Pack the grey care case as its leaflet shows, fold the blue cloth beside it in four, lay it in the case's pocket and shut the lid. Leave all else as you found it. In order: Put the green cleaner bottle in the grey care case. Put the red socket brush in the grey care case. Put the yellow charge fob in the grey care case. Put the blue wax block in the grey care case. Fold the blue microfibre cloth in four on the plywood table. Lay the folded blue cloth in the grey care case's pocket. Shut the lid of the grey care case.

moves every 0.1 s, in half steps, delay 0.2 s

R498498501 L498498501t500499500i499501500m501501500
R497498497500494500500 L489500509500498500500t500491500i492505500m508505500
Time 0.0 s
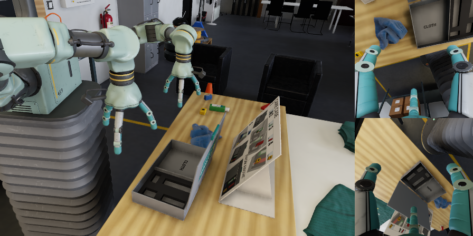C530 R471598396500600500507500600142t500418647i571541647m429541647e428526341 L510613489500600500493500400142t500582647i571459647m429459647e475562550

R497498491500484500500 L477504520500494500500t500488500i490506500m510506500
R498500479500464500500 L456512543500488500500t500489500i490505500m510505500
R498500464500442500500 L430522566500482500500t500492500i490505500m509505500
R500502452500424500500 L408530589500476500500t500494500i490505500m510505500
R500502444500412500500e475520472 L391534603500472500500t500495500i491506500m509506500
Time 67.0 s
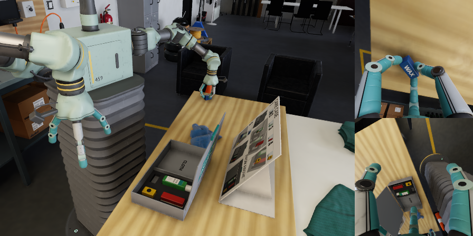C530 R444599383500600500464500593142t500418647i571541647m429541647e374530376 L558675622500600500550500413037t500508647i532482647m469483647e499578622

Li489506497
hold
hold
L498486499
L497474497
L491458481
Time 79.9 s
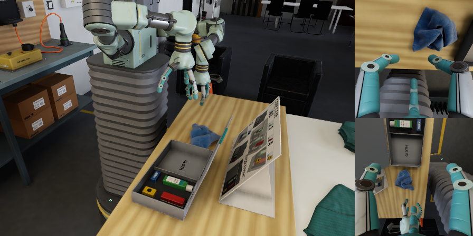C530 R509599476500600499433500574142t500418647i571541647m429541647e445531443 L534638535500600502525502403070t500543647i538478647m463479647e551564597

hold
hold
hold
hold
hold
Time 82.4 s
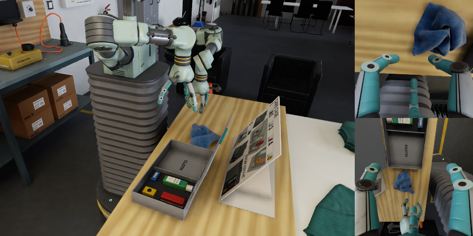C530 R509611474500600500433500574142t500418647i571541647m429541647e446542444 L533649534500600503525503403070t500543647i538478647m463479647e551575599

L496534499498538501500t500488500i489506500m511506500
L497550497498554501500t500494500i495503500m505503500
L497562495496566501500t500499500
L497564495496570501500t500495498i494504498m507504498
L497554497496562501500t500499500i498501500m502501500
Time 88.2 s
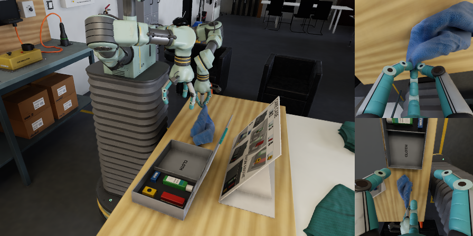C530 R509611474500600500433500574096t500439647i547527647m453527647e446542444 L540648546508599513498513401001t500509647i507496645m492496647e551567603

Rt500508500i489494500m511494500 L544402562530416449500
Rt500508500i489494500m511494500 L546406562530420444500i467519470
Rt500512500i489494500m511494500 L546408562528422437500
Rt500512500i495497500m505497500 L546408562525426432500
Rt500512500i495497500m505497500 L546408562522428427500
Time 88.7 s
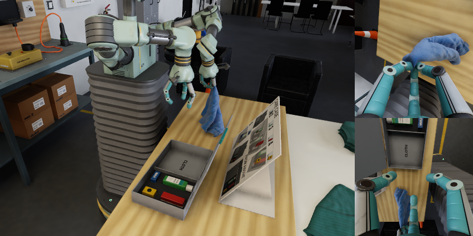C530 R509611474500600500433500574064t500452647i531518647m469518647e446542444 L549627558521590538555522420001t500509647i507496645m492497647e544549601

Rt500512500 L545408564519432424500
Rt500507498i489494496m511494496 L548408563516436421500
Rt500503500i499500500m501500500 L546412562514442419500
Rt500506499i494497498m506497498 L543418559514450421500m534512469
Rt500514496i487492494m513492494 L535432550510462432500m534512470
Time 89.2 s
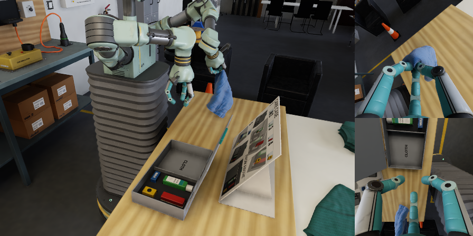C530 R509611474500600500433500574037t500470646i522513646m478513646e446542444 L559609570534569564590495458000t500508647i506494645m493504645e534536595

Rt500501500i501500500m499500500 L524448537507474450500
Ri508504503m492504503 L514468523504484468500
L507484512503492484500
hold
L499496504
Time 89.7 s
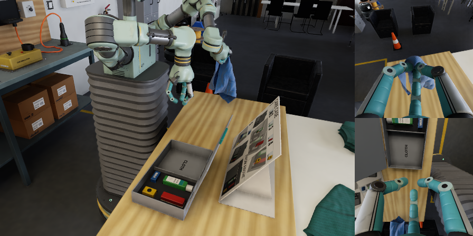C530 R509611474500600500433500574028t500476645i518510645m482510645e446542444 L566596579541549577589458480000t500508647i506494645m493503645e528529592

hold
hold
hold
hold
R498496506
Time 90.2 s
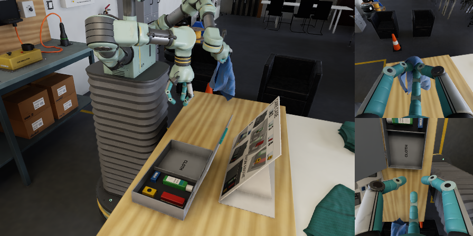C530 R509611474500600500433500574037t500473646i523513647m477513647e446542444 L566596579541547578588456481000t500508647i506494645m493503645e527529591

hold
hold
hold
hold
hold
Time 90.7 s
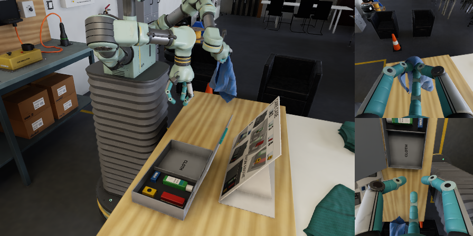C530 R509611475500600500433500574037t500473646i523513647m477513647e446542444 L566596579541547578588456481000t500508647i506494645m493503645e527529591

R496498499501502498500
R494498492
R491500483504504495500e478508491
R485500473506506494500e464510489
R480502463509508490500e448514486
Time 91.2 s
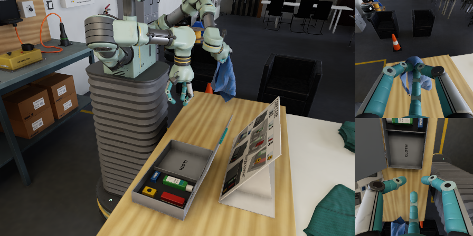C530 R509611474500600500433500575037t500473646i523513647m477513647e446542444 L567596579541547578588456481000t500508647i506494645m493503645e527529591

R476506457510510486500e436522483
R473510452513510483500e427532480
R473516452516510482500e421542478
R472524454519510479500e417554479
R473534458522508475500e419570479
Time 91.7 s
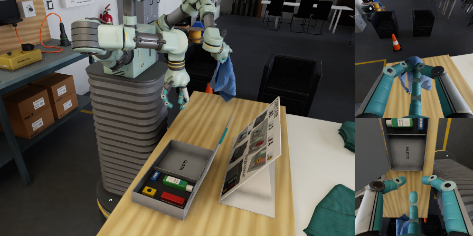C530 R506612467507600506437500578037t500473646i523513647m477513647e435546441 L566596579541547578588456481000t500508647i506494645m493503645e527529591

R476542468527508473500e414582480
R483550480530504471500e424596481
R493556496533502468500e438610483
R507562512533498466500e452620485
R522564530534494464500e466628488
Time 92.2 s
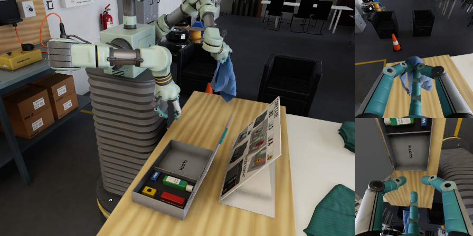C530 R502619459524595521442497581037t500473646i523513647m477513647e418559437 L566596579541547578588456481000t500508647i506494645m493503645e528529591

R535564550534490462500e490634491
R550562570534486462500e508636494 Le506508500
R559554589534482462500e528636498
R570542605533478462500e547632502
R578532622528474463500e567628506
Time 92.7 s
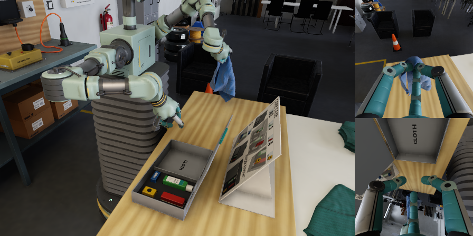C530 R507632465543579543437492578037t500473646i523513647m477513647e411584435 L566596579541547578588456481000t500508647i506494645m493503645e527530591

R581522633526472462500e581618510
R579508639524470463500e592602514
R574498642521470467500e600584516
R566488641518470468500e604566517
R557484637513470471500e603552519
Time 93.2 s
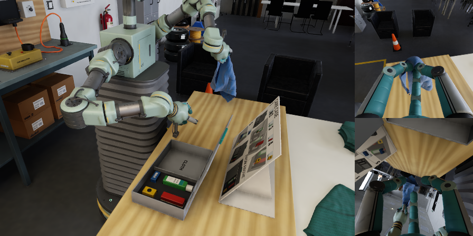C530 R522638487551557565424496564037t500473646i523513647m477513647e423607435 L567596579541547578588456481000t500508647i506494645m493503645e528530592

R548480630510472474500e599540520
R540480617509474478500e592528520
R529480603506478481500e582518519
R521482588505480483500e570512517
R514484571502484486500e556508515
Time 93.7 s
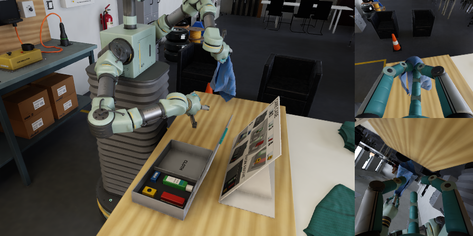C530 R533635513546540579413506548037t500473646i523513647m477513647e442618439 L567596579541547578588456481000t500508647i506494645m493503645e528530592

R509486553501488490500e543504511
R505490533
R500494519
hold
hold
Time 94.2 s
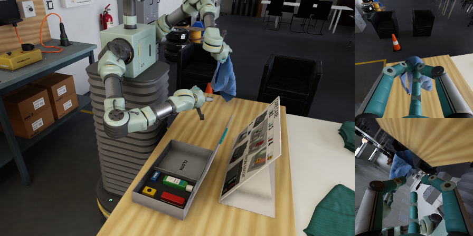C530 R536633526541535584409513539037t500473646i523513647m477513647e452619441 L566596579541547578588456481000t500508647i506494645m493503645e528530592

hold
Rt500494501i497498500m503498500
Rt500482500i492496501m508496501
Rt500483500i492496501m508496501
Ri491495500m509495500
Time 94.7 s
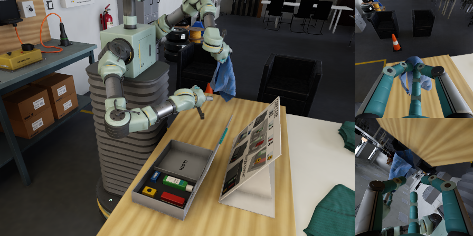C530 R537632527541534585409513539038t500472646i523513647m477513647e453619441 L566596579541547578588456481000t500508647i506494645m493503645e528530592

Ri491495499m509495499
hold
hold
hold
hold
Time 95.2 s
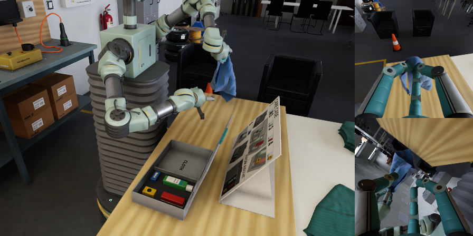C530 R537632527541534585409513539030t500455646i510506647m490506647e453619441 L566596579541547578588456481000t500508647i506494645m493503645e528530592

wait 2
R503498509504504501500t500518500i515508500m485508500
R507500519506508506500 L499498504500496500500
R516504536511516512500 L499498504498492499500
R526508552518524518500i505503500m495503500 L499498504498488499500
R537512572527532523500e540542533 L499498502498482499500
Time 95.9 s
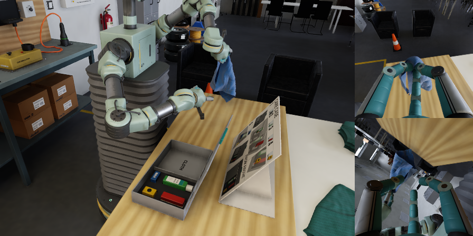C530 R537633528542533584409511541035t500471647i520511647m480511647e453619442 L566596579540547579588456482000t500508647i506494645m493503645e528530591

R544514589535538528500e544574553 L499498502499478502500
R547516600545542531500e543606578 L501498502500476500500
R551514601549542532500 L501498502500476500500
R547510594548538529500 L499498502500478500500
R541508579543532524500 L499496502500480500500
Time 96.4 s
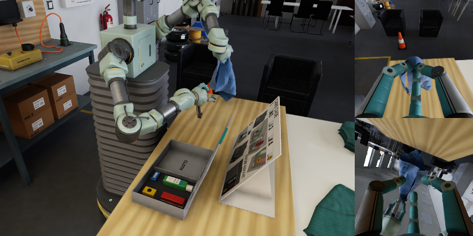C530 R546636543555525579421486559038t500473646i523513647m477513647e460629449 L567596580530548583590456493000t500508647i506494645m493503645e528531589

R531506557535524517500 L499498504501484498500
R521506540526518512500 L497498503
L497498503501494498500
R505500512
hold
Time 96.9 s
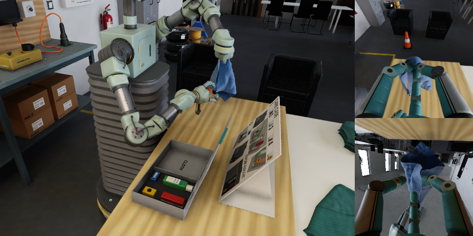C530 R553638555566514574436460565038t500473646i523513647m477513647e463650468 L567596580520547586590456503000t500508647i506494645m493503645e528534586

hold
R499498504
L499498504
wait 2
Rt500512502i512507500m508496502
hold
Rt500515499i512507499m509495500
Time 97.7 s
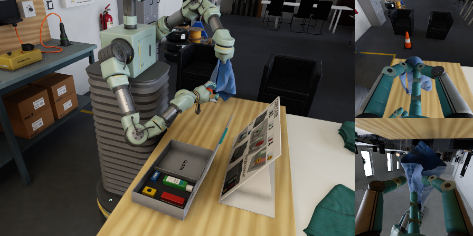C530 R554638556567513573437458566038t500473646i523513647m477513647e463653471 L566596580520547586589455504000t500508647i506494645m493503645e528534585

Ri508505500m510494498
Rt500505499i505503500
hold
hold
hold
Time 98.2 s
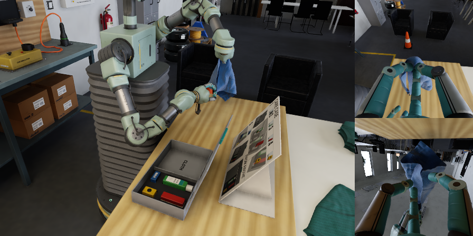C530 R554638556567513573437458566028t500490647i538522647m489506647e463653471 L567596580520547586589455504000t500508647i506494645m493503645e528534585

hold
R507502511500498500500
R514508521500494500500
R529516534500492500500e543484509
R538520545498490501500e554482514
R543518551498490501500
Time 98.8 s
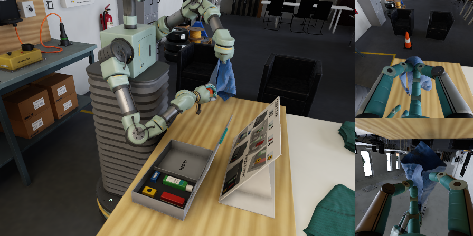C530 R554638557567513573437458565027t500490647i539522647m491505647e464653472 L566596579520547586589455504000t500508647i506494645m493503645e528534585

R541512552
R537504551500494500500
R533498548
R529494542
R523494534
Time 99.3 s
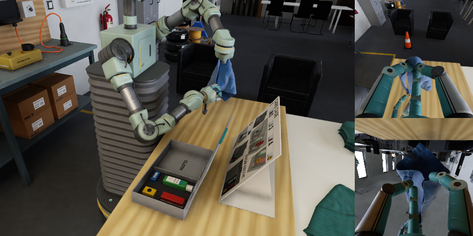C530 R562642566562514577433458562027t500490647i539522647m491505647e474651476 L567596580520547586589455504000t500508647i506494645m493503645e528534585

hold
hold
hold
hold
Ri491495500
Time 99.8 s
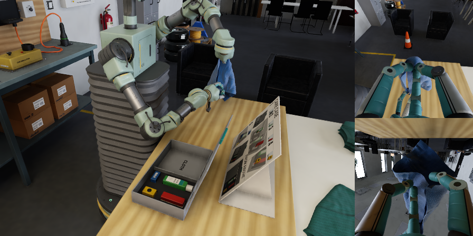C530 R567642572561514578433458561027t500490647i539522647m491505647e479651482 L567596580520547586589455504000t500508647i506494645m493503645e528534585

Ri492496503
Ri492496503
Ri492495503
Ri491494501
Ri489493500
